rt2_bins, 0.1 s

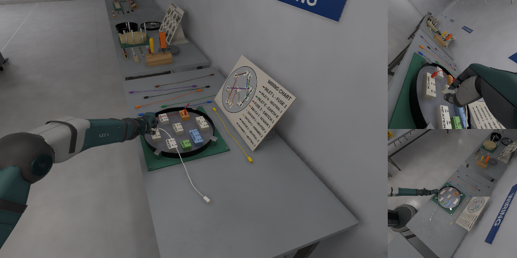R 857 -81 119, 35 -14 -92, 94 3 35, 1, tips 15 36 124, 16 59 126, 6 45 63. Base. Camera 151 -404 766, 75 16 -65, 21 -98 0

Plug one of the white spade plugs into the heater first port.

0 130 120 130 100 133 146 255 128 129 127 128 126 128 128 128 128 128 128 128
